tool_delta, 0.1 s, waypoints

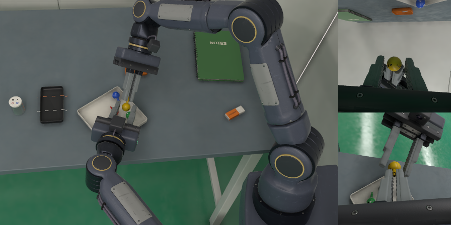R -25 936 634, -20 63 -75, -88 -45 -14, 5. L -31 949 604, 19 25 95, -98 -6 21, 33. Camera 1091, 7 84 53, 100 -9 0

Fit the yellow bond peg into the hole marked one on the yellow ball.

R500501500500500502495 L500500500500500500467
